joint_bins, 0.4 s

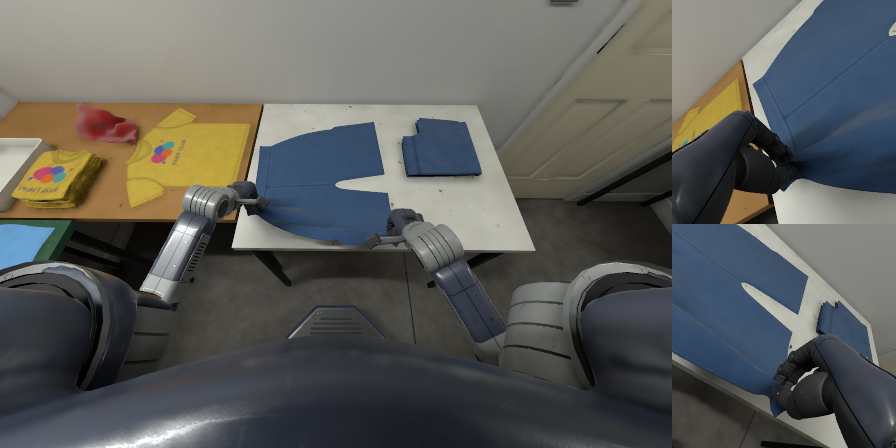R joints -61 -24 37 131 -5 -78 32, 361 -158 901, 0 0 -100, 100 -1 0, 0, tips 18 41 123, 22 55 124, 7 51 127, -13 48 121, -28 49 109. L joints 86 32 -96 107 20 -65 19, 473 255 865, 0 0 -100, -100 1 0, 2, tips 16 -37 125, 20 -53 126, 5 -53 126, -13 -48 122, -28 -49 110. Torso joints 634. Base. Head 0 63. Camera 111 0 1475, 44 0 -90, 0 -100 0

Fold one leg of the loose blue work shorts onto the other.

127 120 122 139 126 123 136 0 128 128 128 128 128 128 128 128 128 128 128 128 128 128 128 145 127 115 137 127 127 126 0 128 128 128 128 128 128 128 128 128 128 128 128 128 128 128 128 128 128 128 128 128
